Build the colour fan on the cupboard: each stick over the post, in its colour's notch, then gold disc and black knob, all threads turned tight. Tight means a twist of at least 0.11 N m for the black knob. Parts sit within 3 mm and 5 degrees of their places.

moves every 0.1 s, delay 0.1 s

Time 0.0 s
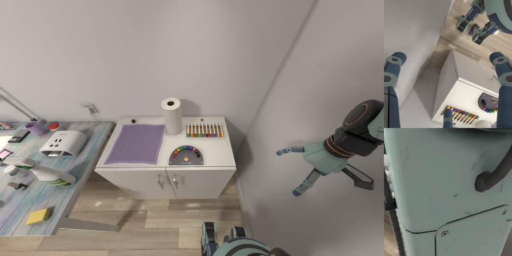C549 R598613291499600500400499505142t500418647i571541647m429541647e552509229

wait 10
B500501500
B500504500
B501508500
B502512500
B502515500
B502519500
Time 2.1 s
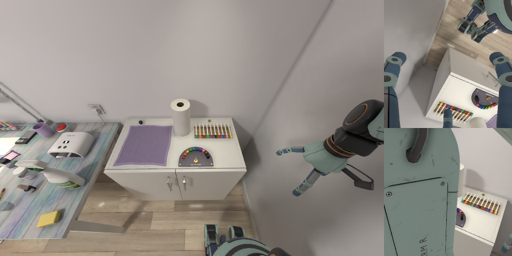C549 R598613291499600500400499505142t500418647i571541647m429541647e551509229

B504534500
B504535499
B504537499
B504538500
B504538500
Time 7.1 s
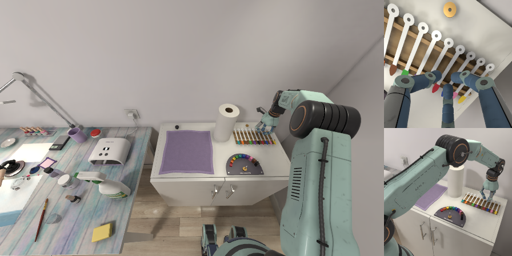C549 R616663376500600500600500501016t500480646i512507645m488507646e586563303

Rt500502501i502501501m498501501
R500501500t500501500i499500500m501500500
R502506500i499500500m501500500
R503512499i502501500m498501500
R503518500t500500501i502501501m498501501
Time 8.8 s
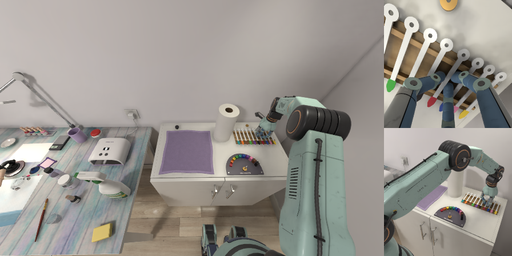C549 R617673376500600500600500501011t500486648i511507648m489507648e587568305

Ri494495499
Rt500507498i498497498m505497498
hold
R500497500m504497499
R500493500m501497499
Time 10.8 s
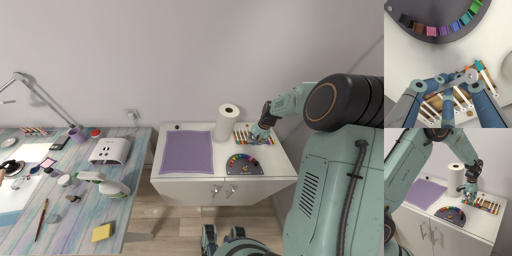C549 R591660351501600500447500585000t500493648i506504648m493504647e573538289

R480500482499449500500
R480500482499450500500
R480500481499450500500
R478500480499450500500
R478500479499450500500
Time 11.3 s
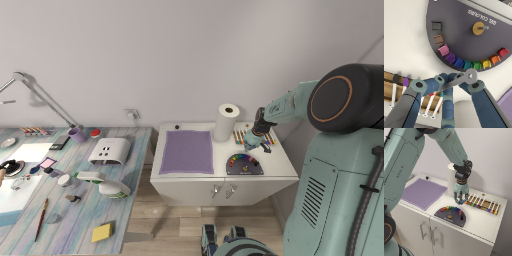C549 R580660341500600500400500506000t500493648i506504648m493504647e567532284

R477501478500450500500
R475500476500449500500
R473500474499450500500
R472500472499453500500
R475500476500464501500
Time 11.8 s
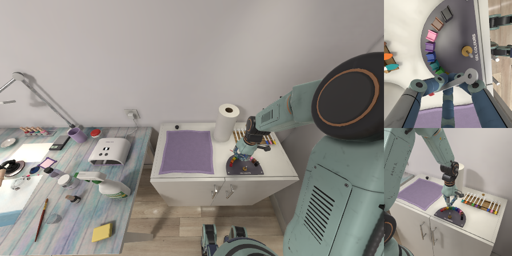C549 R567660328501600500437500422000t500493648i506504648m493504647e562526277

R482500482500479501500
R490501490499491500500
R496500497499497500500
R499500500
hold
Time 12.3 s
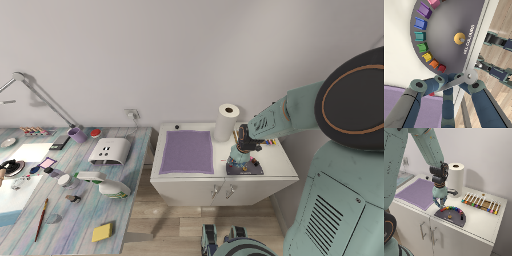C549 R559660320500600500470500404000t500493648i506504648m493504647e558523273

hold
R500496500
R501493500
R502489502500502500500
R504488505500505500500
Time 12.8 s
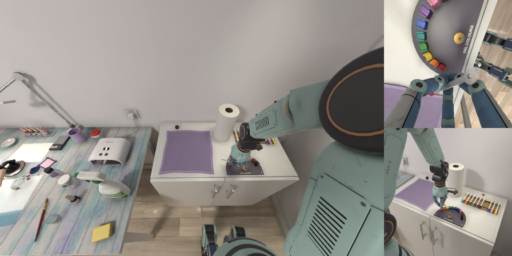C549 R559658320500600499470500405000t500493648i506504648m493504647e558522272

R508490508500511500500
R511494510500515500500
R512497511500517500500
R511499511500517500500
R510500511500517500500
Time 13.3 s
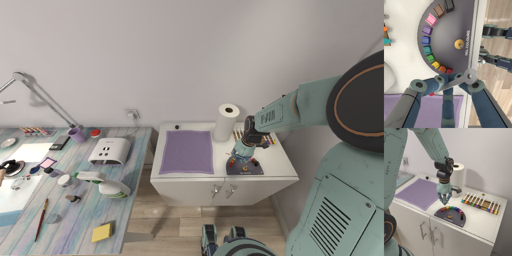C549 R564654325500600500448500415000t500493648i506504648m493504647e560522271

R509500510500517500500
R509500509501517499500
R509500509501517499500
R509500509500517500500
R508501508500517500500
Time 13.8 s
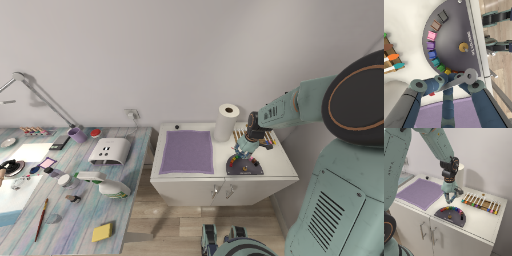C549 R569654330500600500423500436000t500493648i506504648m493504647e562524274

R508501508500517500500
R508500508500517500500
R508500508500517500500
R508500507500517500500
R507500507501517500500
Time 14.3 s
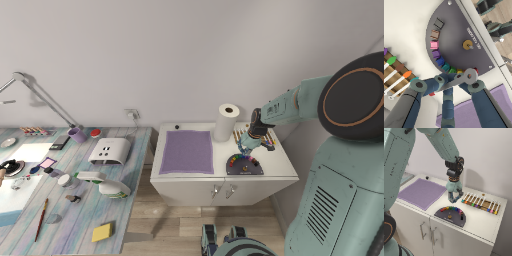C549 R573654334500600500407500464000t500493648i506504648m493504647e564526277

R507500507501517500500
R507500507500517500500
R507500507500517500500
R507501507500517500500
R507500507500517500500
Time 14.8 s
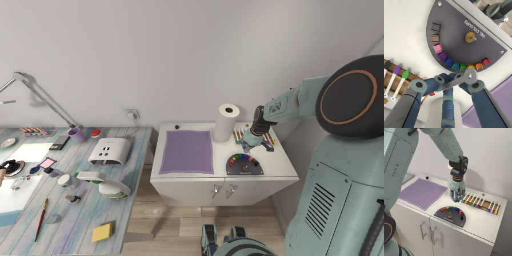C549 R577654338500600500400500496000t500493648i506504648m493504647e565528279

R506500507500516500500
R506500507500517500500
R507500507500517500500
R507500506500517500500
R507500506500517500500
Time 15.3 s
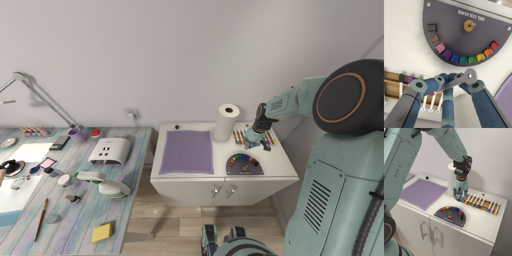C549 R581654342500600500404500528000t500493648i506504648m493504647e567530281

R506500506501517500500
R506500507501517500500
R506501506500517500500
R507501506500517500500
R507500506500516500500
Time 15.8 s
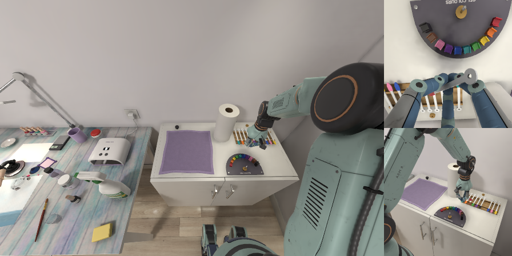C549 R584655346500600500418500558000t500493648i506504648m493504647e569532283

R507500506500517500500
R506500506500517500500
R506500506500517500500
R506500506500517500500
R507500507500517500500
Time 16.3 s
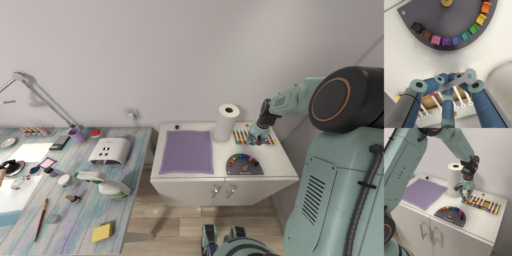C549 R588655349500600500441500581000t500493648i506504648m493504647e570534286

R506500506500517500500
R506500506501517500500
R507501506501517500500
R507500506500517500500
R507500507500517500500
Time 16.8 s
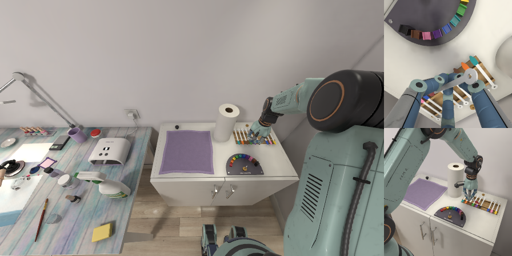C549 R592655353500600500470500595000t500493648i506504648m493504647e572536288

R506500506500516500500
R506500506500517500500
R506500506500517500500
R507500507500517500500
R507500507500517500500
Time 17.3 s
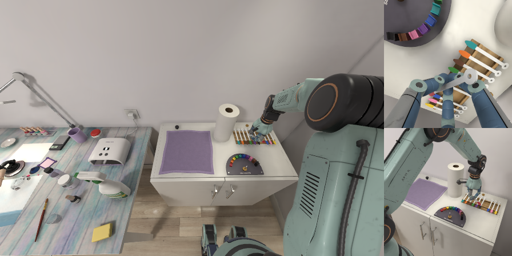C549 R595655356500600500502500600000t500493648i506504648m493504647e574539290

R507500507501517500500
R507501506501516500500
R507500506500516500500
R507500507500517500500
R507500507500517500500
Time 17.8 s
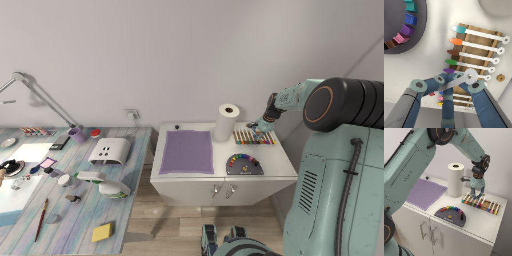C549 R599655360500600500534500594000t500493648i506504648m493504647e576542292

R506501507500517500500
R507500507500517500500
R507500507500517500500
R507500507501516500500
R508500508501517500500
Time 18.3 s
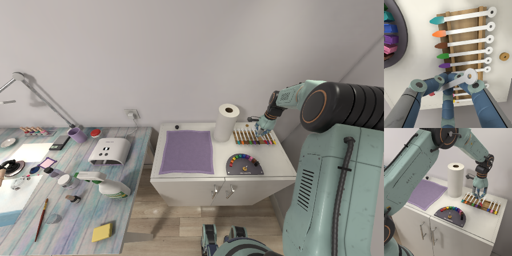C549 R603655364500600500563500578000t500493648i506504648m493504647e578545294

R508501507500517500500
R508501508500517500500
R509501509500517500500
R509503508500517500500
R508505508500517500500
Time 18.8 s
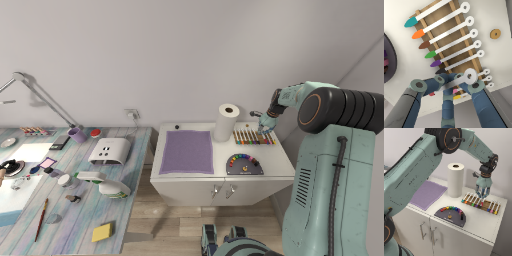C549 R607656368500600500584500554000t500493648i506504648m493504647e580549297

R508506509501517500500
R509507509501517500500
R509509509500517500500
R509511509500516500500
R508511508500512500500
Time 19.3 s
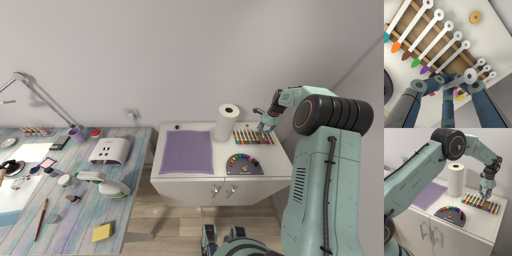C549 R612660373500600500597500524000t500493648i506504648m493504647e583556300

R507509507500508500500
R505507505501504499500
R503506503
R501503502500500500500
hold
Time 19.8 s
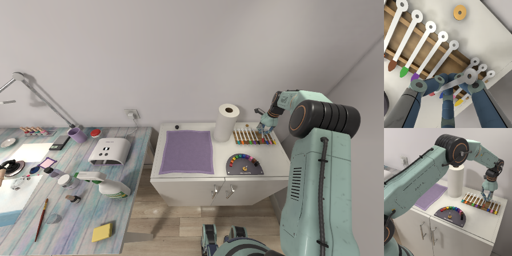C549 R615664376500600500599500513000t500493648i506504648m493504647e585562303

hold
hold
R501505500500500502500
R501510500500500505500
R502514500499500507500
R502514501499500507500
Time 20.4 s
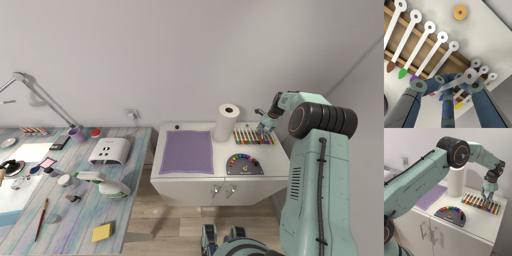C549 R615666376496600500599504513000t500493648i506504648m493504647e587565304

R501513500
R500511500500500502500
R500508500
R500505500
R500503500
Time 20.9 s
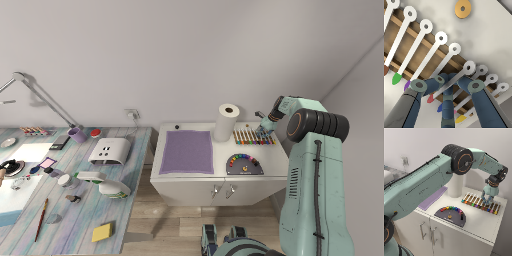C549 R615672376489599499599511513000t500493648i506504648m493504647e590572305

hold
hold
R501500499t500503498i496497497m504498498
R501500499500502499500t500498498i501500498m499501498
R501500499500504497500t500493499i506504499m494503499
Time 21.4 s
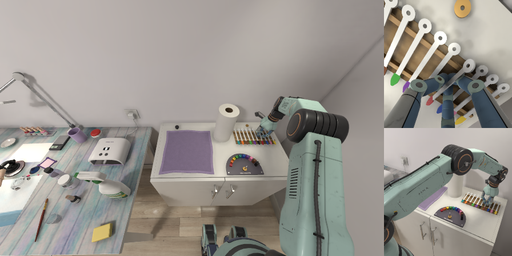C549 R615673376489599499599511513000t500493648i506504648m493504647e590572305

R501499499500505495500t500491499i508505499m493504499
R502499498500507494500t500493500m494504501
R502499498501507494500
R501500499500504496500
R500500500500502498500
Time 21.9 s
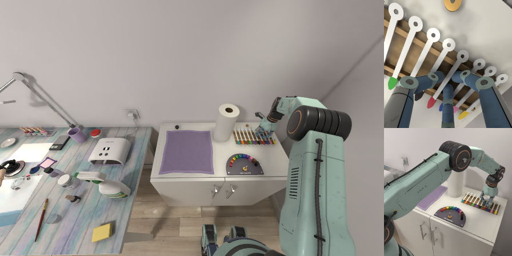C549 R617673375498600500600502503016t500483647i514508646m486508647e588568305

hold
hold
Rt500505500i496498500m505497500
hold
Rt500505500i496497500m505497499
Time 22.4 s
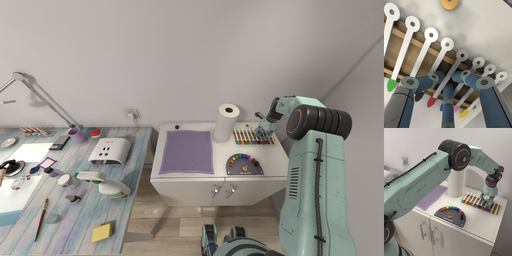C549 R617673375500600500600500501014t500485647i513508647m488507647e587568305

Rt500500499i496497500m501499499
Rt500499499i495496499
Ri495496499
Rt500503499i498498499m503498499
Rt500505498m504497498
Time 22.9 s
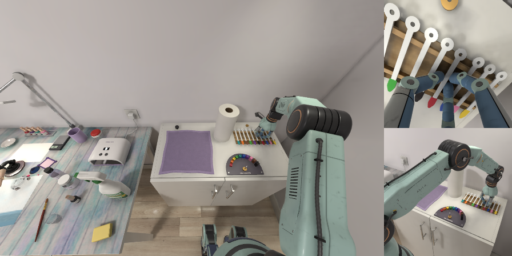C549 R617673375500600500600500501010t500484647i508505647m489507647e587568305

R500499500i500499499m503497499
R500495500t500504499m501498499
R500489500500498500500t500503499i499498498
R499479498500490500500
R496472495500480500500
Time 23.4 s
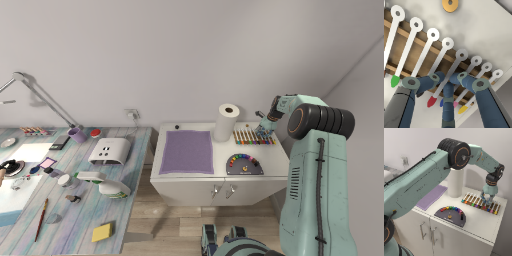C549 R616669375500600500600500504008t500485647i509506646m491506646e587566304

R487475488500467500500
R478484479499456500500
R475493477499451500500
R476498478499450500500
R478500479499450500500
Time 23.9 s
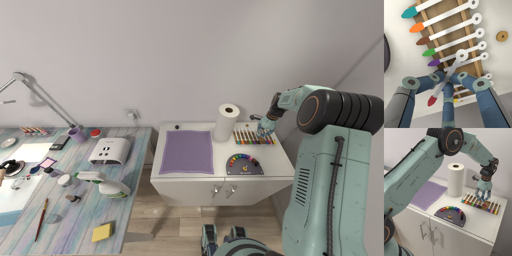C549 R607660366500600500570500571008t500485647i509506646m491506646e582551298

R479500480500450500500
R479500481500450500500
R480500481499450500500i500498500m501497499
R480500482499450500500
R480500482499449500500
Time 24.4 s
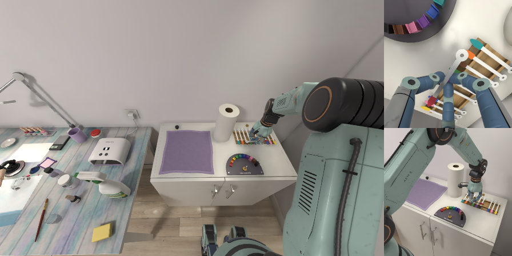C549 R596660355500600500483500599009t500485647i509506646m491506646e575542292

R481500482500450500500
R481501482500450500500
R481500482499450499500
R479500481499449499500
R479500481499450500500
